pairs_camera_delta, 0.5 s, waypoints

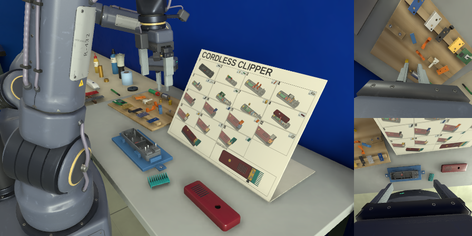R -55 -113 742, 3 90 44, 57 35 -75, 110. L -53 -123 1122, 2 90 44, -97 -9 24, 23. Base. Camera 469, -3 -90 -44

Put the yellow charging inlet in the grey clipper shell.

R: position x=+0 y=+0 z=+0 rotation rx=+0.1 ry=+0.0 rz=+0.0 | L: position x=+25 y=+32 z=+24 rotation rx=+0.1 ry=-2.5 rz=-1.7 | base forward=+0 left=+0 turn_left=+0.0
